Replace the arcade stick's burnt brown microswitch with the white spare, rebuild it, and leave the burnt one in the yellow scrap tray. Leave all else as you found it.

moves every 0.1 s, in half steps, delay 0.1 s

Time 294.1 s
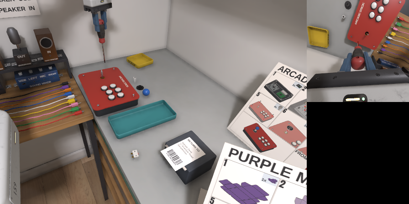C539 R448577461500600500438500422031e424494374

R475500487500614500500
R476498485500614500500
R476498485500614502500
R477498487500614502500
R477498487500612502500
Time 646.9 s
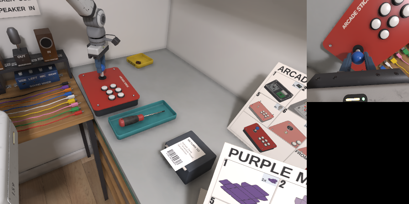C539 R447618446500600500469500405032e426500377

R500498498500620502500
R500498498500620502500
R500498498500620502500
R500498500500620502500
R500498500500620502500
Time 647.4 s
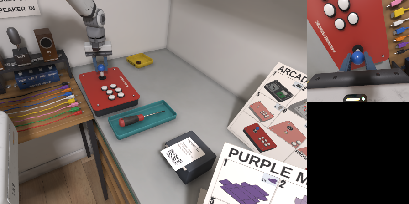C539 R447618446500600500401500487032e426500377

R500498500500620502500
R500498500500620502500
R500498500502620502500
R500498500502618502500
R500498500502618502500
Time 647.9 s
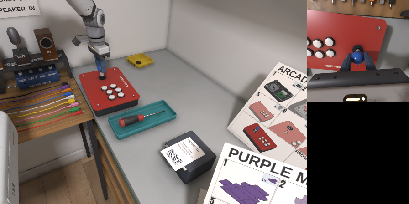C539 R447618446501600499444501583032e426500377

R500498498502620502500
R500498498502620502500
R500498498504620500500
R500498498504620500500
R500498498502620500500
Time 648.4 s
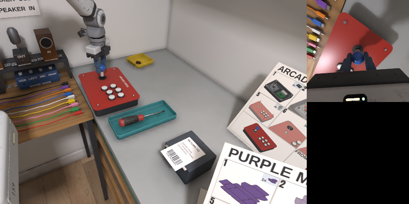C539 R447618446500600499550501587032e426500377

R500498498502620500500
R500498498502620500500
R500498498502612500500
R500498498500570500500
R500498498500526498500
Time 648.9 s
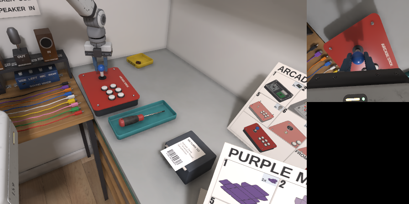C539 R447618446500600500600500500032e426500377

hold
hold
R500498498500500500512
hold
hold
hold
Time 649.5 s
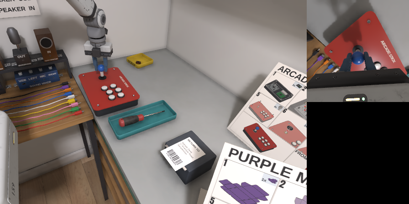C539 R447618446500600500600500495032e426500377

hold
hold
R500500500500490498500
R500500500500450498500
R498500500500406500500
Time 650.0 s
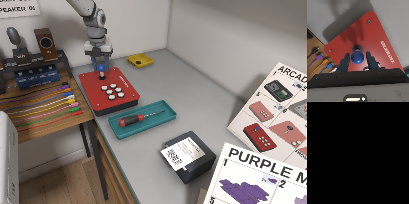C539 R447618446500600500600500502044e426500377

R500500500500386500500
R500500500500382500500
R500500500500380498500
R500498500500380498500
R500498498500380500500
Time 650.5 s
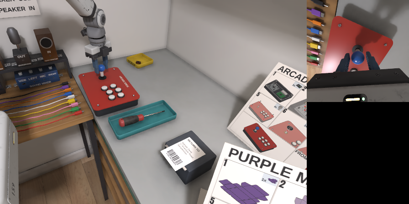C539 R447618446500600500546500589044e426500377

R500500498498380500500
R500500500498380498500
R498500502500380498500
R500498500500380500500
R500500498500382500500
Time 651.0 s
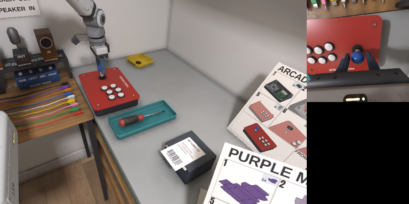C539 R447618446500600500441500580044e426500377

R500500500500382500500
R500500500500380498500
R500500500500380498500
R500498500500380500500
R500498500500380500500
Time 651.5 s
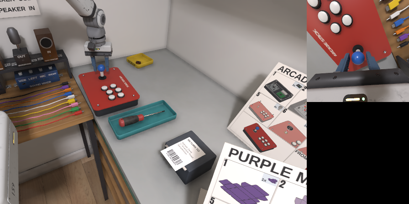C539 R447618446500600500400500493044e426500377

R500500500500380498500
R500500500500380498500
R498500500500380498500
R500500498500382498500
R500498498500390498460
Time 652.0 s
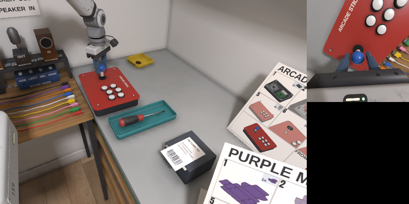C539 R447618446500600500473500404044e426500377

R500498500500430500460
R500500500500474500460
R500500500500496500462
hold
hold
R500500498500510500500
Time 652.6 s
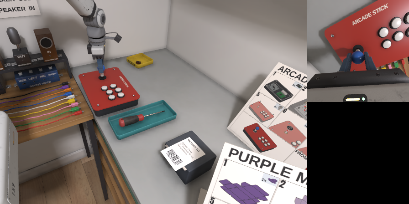C539 R447618446500600500515500401033e426500377

R500500498500550500500
R500502498500594500500
R500502498500616502500
R500502498500620502500
R500502498500620502500
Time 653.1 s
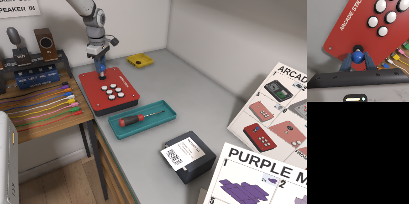C539 R447618446500600500459500409033e426500377

R500502498500620502500
R500502498500622502500
R500502498500622502500
R500502498500620502500
R500502498500620504500
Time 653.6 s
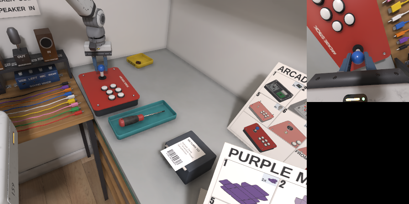C539 R447618446501600500400501498033e426500377

R500502498500620504500
R500502498502620504500
R500502498502620502500
R500500498502620502500
R500500498502620502500
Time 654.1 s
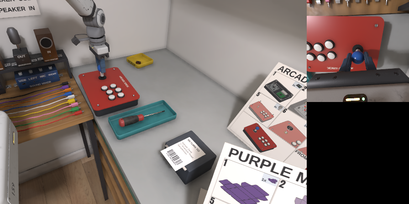C539 R447618446501600499453501588033e426500377

R500500498502622502500
R500500498502622500500
R500500498502620500500
R500500498502620500500
R500500498502620500500
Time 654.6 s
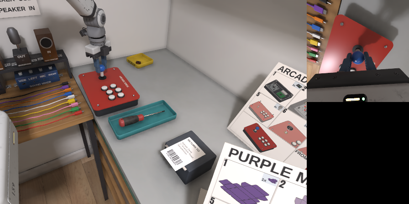C539 R447618446500600499550501587033e426500377

R500500498502620500500
R500500498500612500500
R500500498500572500500
hold
hold
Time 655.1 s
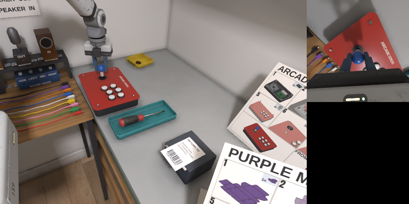C539 R447618446500600500600500497033e426500377

hold
R500500498500500500511
hold
hold
hold
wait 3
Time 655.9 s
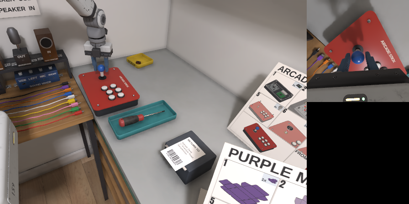C539 R447618446500600500600500495044e426500377

hold
R500500500500474498500
R500500500500426498500
R500500500500392500500
R500500500500382500500
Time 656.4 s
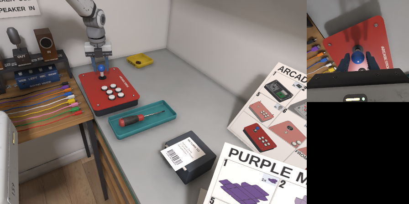C539 R447618446500600500595500531044e426500377

R500500500500382498500
R498498500500380498500
R498498500498380500500
R500500500498380500500
R500500500500380500500
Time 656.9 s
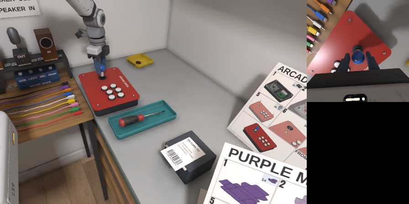C539 R447618446500600500515500599044e426500377

R500500500500382500500
R500500500500382498500
R500500500500380498500
R500498500500380500500
R500498498500380500500
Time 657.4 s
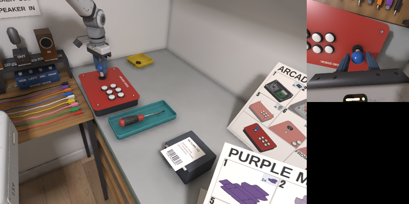C539 R447618446500600500418500557044e426500377

R500500500500380498500
R500500500500380498500
R500500500500380498500
R500500500500382500500
R500500500498382500500
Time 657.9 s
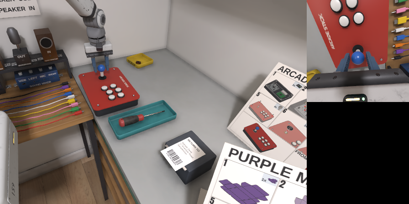C539 R447618446500600500413500451044e426500377

R500500500500380498500
R500500500500380498500
R500498498500380498500
R500498500500380500500
R500500500500380500500
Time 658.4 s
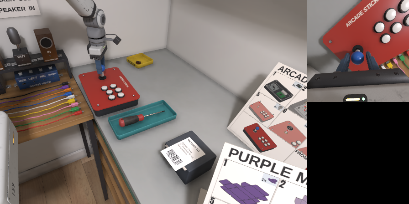C539 R447618446500600500506500400044e426500377

R500500500500382498500
R500500500500382498500
R498498500500406500460
R500500500500454500460
R500500500500488500460
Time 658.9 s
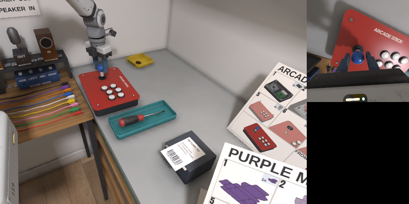C539 R447618446500600500586500448044e426500377

R500500500500500500460
hold
hold
R500500498500528500500
R500500498500574500500
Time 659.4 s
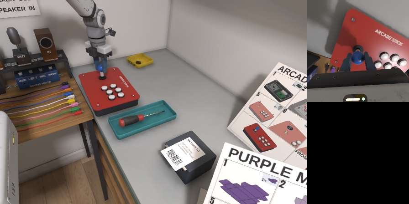C539 R447619446500600500585500447033e426500377

R500500498500608500500
R500500498500618502500
R500500498500620502500
R500500498500620502500
R500500498502620500500
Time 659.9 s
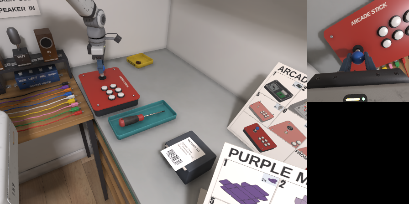C539 R447619446500600500501500400033e426500377

R500500498500620500500
R500500498500620500500
R500500498500620500500
R500500498502620500500
R500500498502620500500
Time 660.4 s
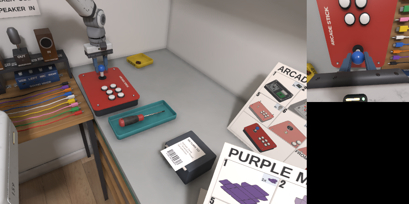C539 R447619446500600500411500455033e426500377

R500500498500620502500
R500500498500620502500
R500500498500620502500
R500500498500620502500
R500500498502620502500
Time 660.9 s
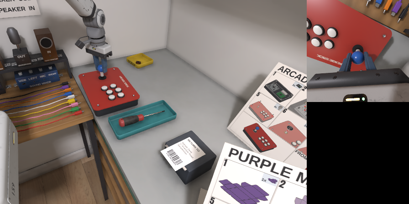C539 R447619446501600500414501552033e426500377

R500500498502618502500
R500500498502592502500
R500500498502546502500
hold
hold
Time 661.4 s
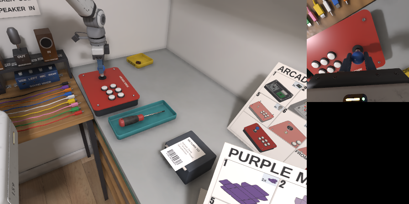C539 R447619446500600499484501599033e426500377

R500500498502548500500
R500500498502598500500
R500500498502616500500
R500500498502610500500
R500498498502570500500
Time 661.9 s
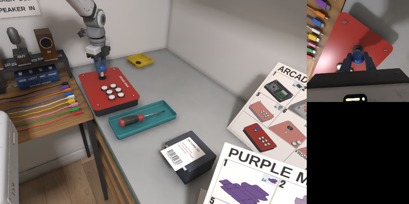C539 R447619446500600499549501587033e426501377

R500498498502526500500
hold
hold
R500498498500550498500
R500498498500590500500
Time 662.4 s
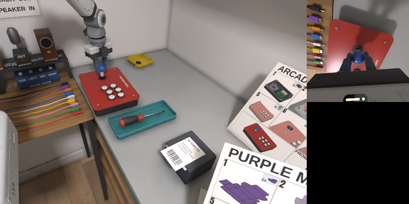C539 R447619446500600500569501572033e426500377

R500498498502568500500
hold
hold
R500498498498504498500
hold
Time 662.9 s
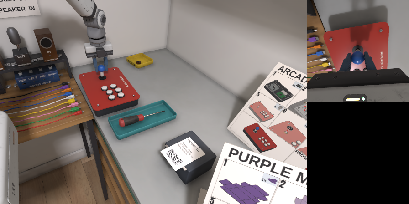C539 R447619446500600500591500541033e426500377

hold
R500498498500502500517
hold
hold
hold
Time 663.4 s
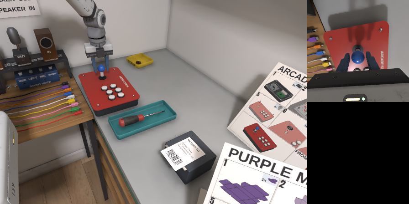C539 R447619446500600500592500540049e426500377

R500496502
R500472500
R500446500
R498438496502496500500
R497446494500492500540
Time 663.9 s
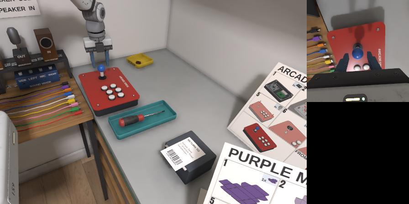C539 R447611446500600500591500540050e426497375

R495466491500488500540
R491484489500480498540
R485496476500460498540
R478504461500438496540
R472506450500420496540
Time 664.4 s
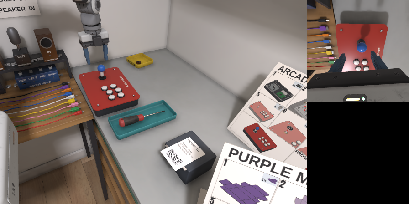C539 R445605442501600501579499562074e424490370

R468508444499410494500
R467508442499406494500
R465510441499406494500
R467514442497406494500
R468522444497410494500
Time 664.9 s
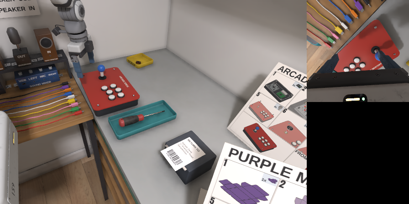C539 R436608426505600503506497600109e418481363

R471540452497424494500
R478556463496442496500
R488564480498464498500
R495560491498484500500
R498536496
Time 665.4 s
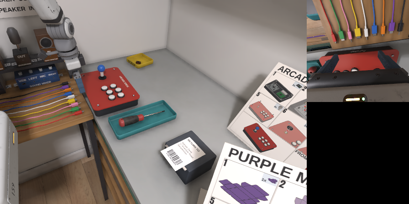C539 R430620417507600504453500588109e416482364

R500512498500500500500
hold
hold
R500516502
R500536502
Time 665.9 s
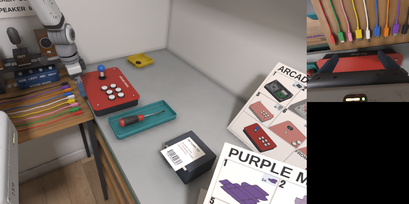C539 R430624416507600504452500588109e416485367

R502550500
R504552500
R504534502
R504514502
R506504503
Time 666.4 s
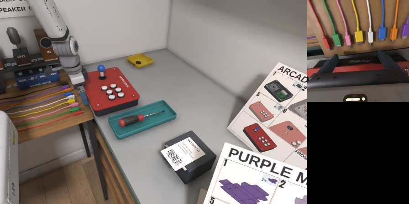C539 R431635417507600504452500588109e418492374

R509500505
R515500508
R519498510
R528498515
R536498520
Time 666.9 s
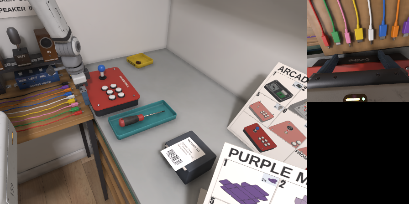C539 R433635417507600503452500588109e419493374

R538500521
R536498520502502498500
R538498523
R538498521502502500500
R538498521
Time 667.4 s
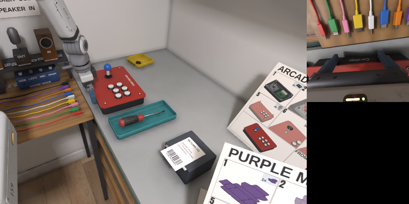C539 R438635421507600503452501588109e423495375

R540500523
R540500523502502498500
R540500523
R538498523
R538498523
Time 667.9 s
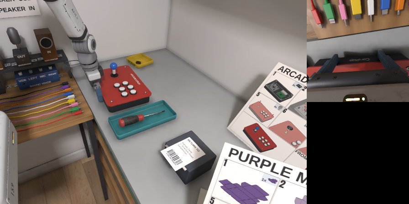C539 R445635424507600502453501589109e426497375

R538498523
R534498520502502498500
R532498518
R532498518
R532498518502504500500
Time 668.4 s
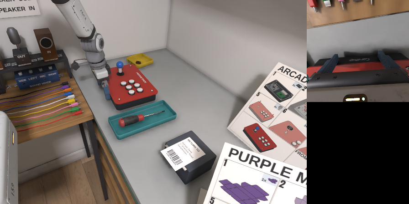C539 R452635428507600503453501588110e430500376

R532498518
R534498518
R534496518
R534496518
R534496518
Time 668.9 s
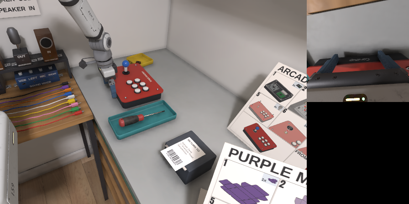C539 R459635431507600502454501589110e433503376

R532496516
R532498516
R532498516
R534496516
R536496516
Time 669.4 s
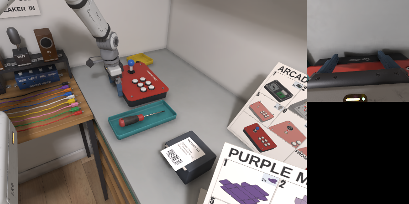C539 R465635434507600502454501589110e436506377

R534496516
R532496516
R532496516
R534496518
R534496516
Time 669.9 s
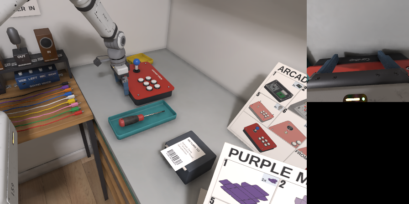C539 R472635437507600502454501589110e440509377

R534496516
R532496516
R523496511
R513496508
hold
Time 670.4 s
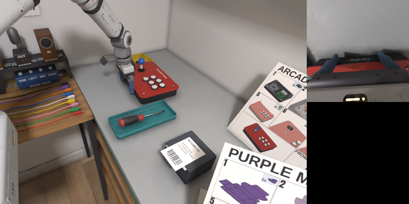C539 R477635440507600502454501589110e443512378

hold
R519496508
R529496513
R536496516
R538498517
